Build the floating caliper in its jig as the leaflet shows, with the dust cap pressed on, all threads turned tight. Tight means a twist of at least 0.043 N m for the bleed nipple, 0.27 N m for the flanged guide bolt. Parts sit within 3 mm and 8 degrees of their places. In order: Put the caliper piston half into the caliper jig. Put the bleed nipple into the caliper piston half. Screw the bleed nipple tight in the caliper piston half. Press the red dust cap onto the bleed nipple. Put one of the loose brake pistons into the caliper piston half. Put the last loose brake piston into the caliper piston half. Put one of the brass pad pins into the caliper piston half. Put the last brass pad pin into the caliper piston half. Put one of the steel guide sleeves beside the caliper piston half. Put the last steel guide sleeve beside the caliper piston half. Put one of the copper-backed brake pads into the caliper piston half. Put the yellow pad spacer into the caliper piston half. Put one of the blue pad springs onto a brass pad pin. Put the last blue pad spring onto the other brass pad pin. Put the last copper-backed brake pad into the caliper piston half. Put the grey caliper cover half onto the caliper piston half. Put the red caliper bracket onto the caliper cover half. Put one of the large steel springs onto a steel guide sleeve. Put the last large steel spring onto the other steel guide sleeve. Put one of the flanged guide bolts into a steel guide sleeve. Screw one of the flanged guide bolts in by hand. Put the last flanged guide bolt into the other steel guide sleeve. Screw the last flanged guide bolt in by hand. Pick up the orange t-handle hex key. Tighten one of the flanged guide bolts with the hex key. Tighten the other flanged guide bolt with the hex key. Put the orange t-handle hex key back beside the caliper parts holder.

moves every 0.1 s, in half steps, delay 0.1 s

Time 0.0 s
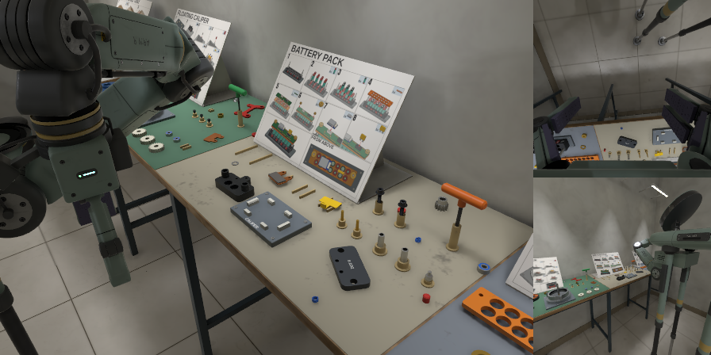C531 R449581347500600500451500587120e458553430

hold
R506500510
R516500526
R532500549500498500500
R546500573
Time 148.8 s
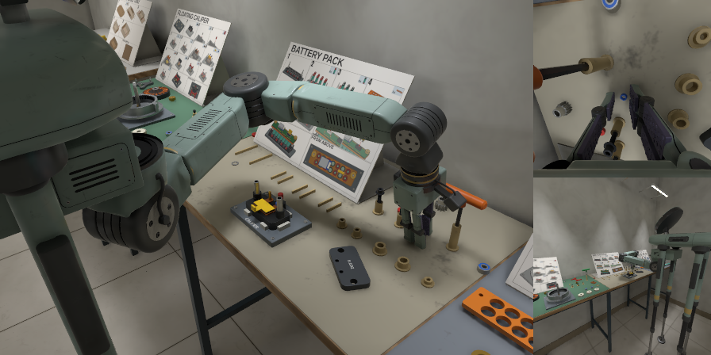C531 R567638419518597514421523442024e485583466

hold
hold
hold
R500500500500500500497
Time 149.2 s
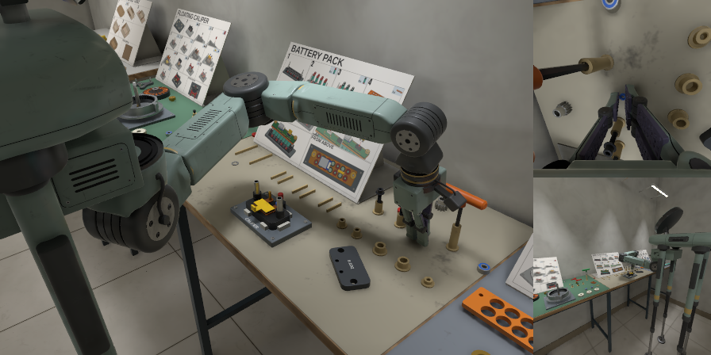C531 R567638419518597514421523442009e485583466

hold
hold
hold
R500504500498500501505
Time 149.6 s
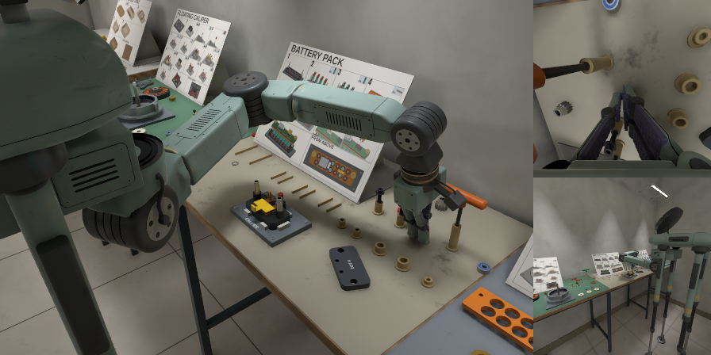C531 R567638419518597514421523442002e485583466

hold
hold
hold
R500500500
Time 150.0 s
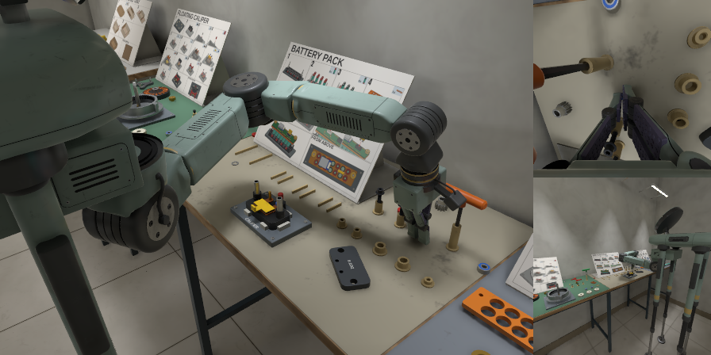C531 R567638419518598513421522442001e485583466

hold
hold
hold
hold
R500492500
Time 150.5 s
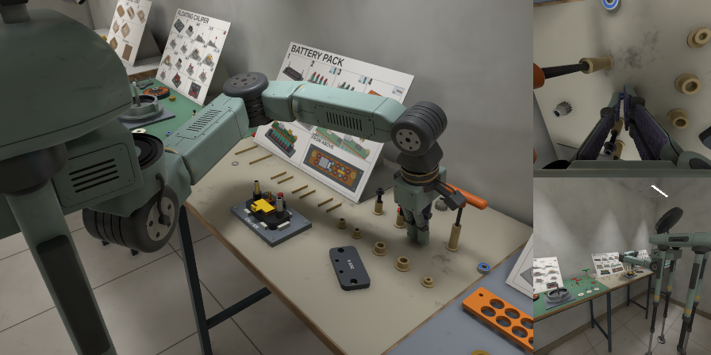C531 R567638419518598513421522442004e485583466

R500484500
R500482500
R500484500500500500513
hold
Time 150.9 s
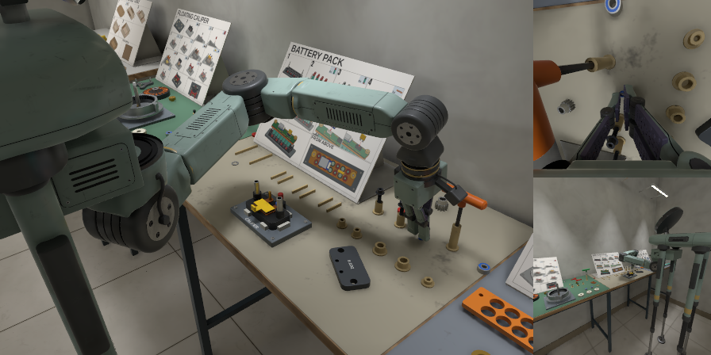C531 R567635419518598513421522442004e485582466

hold
R500500500
hold
hold
R494484494
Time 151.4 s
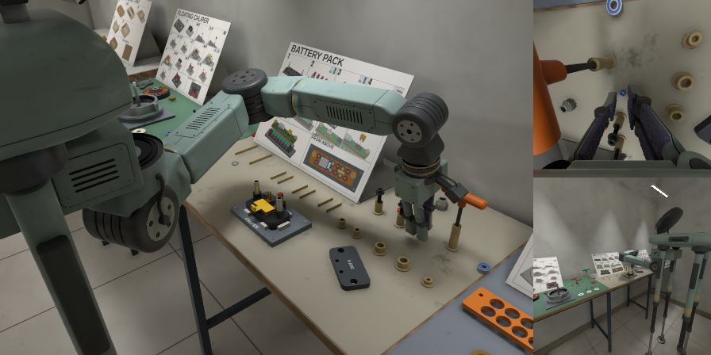C531 R567634419518598513421522442017e485582466

R487466489
R479448485498500501500
R477436486496500505500
R484420489491500512500
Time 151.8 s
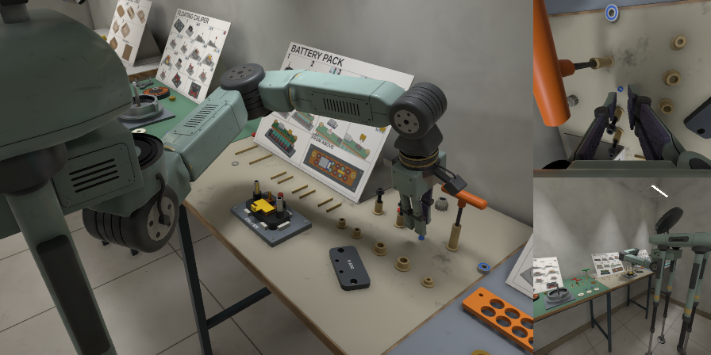C531 R565628417518598513421522442017e484578465

R494412494488500519500
R502418496486500520500
R511428495487500517512
R534450494491500512500
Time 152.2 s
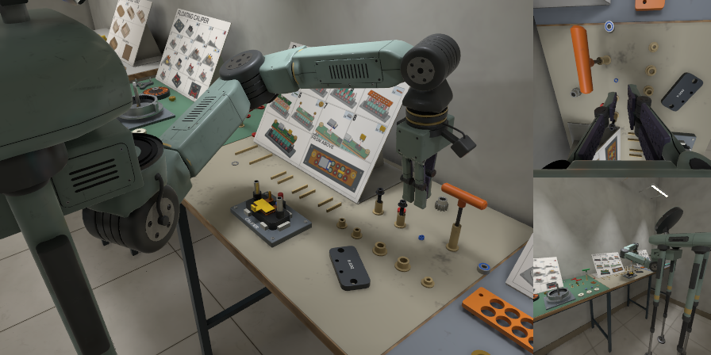C531 R563610415507600505420508441017e486571462

R556476492495500508500
R569492491
R569498491
R554500493
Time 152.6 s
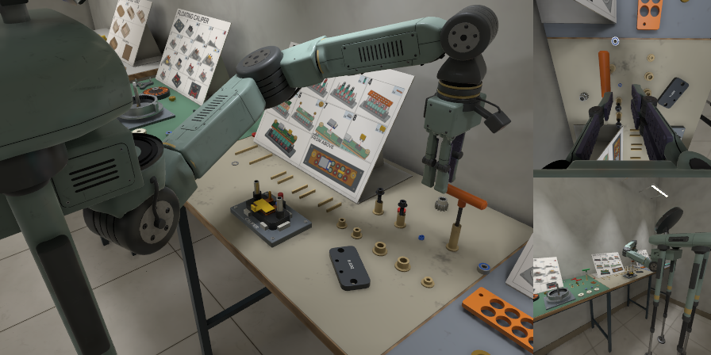C531 R573603414499600500419499441029e496568453

R536502497
R518502499
hold
hold
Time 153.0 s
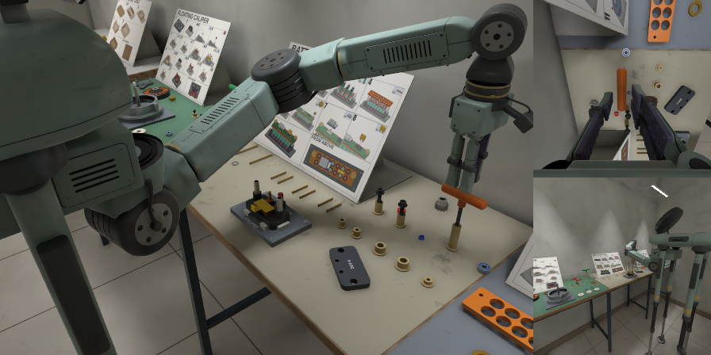C531 R581603413500600500419500441029e502568448

hold
R500518500
R500534500
R500538500
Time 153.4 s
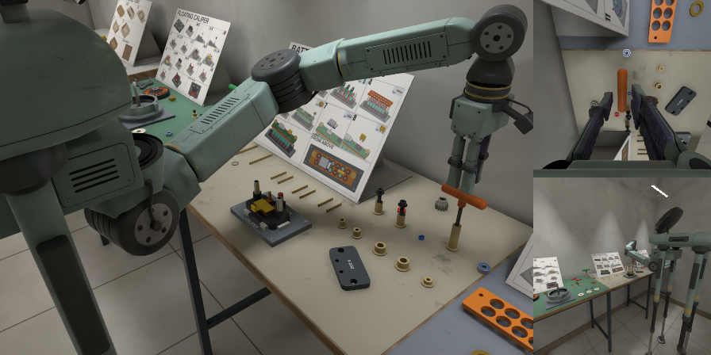C531 R581604413500600500419500441029e502569448

R501528502500500500487
R498516501
R500506500
hold
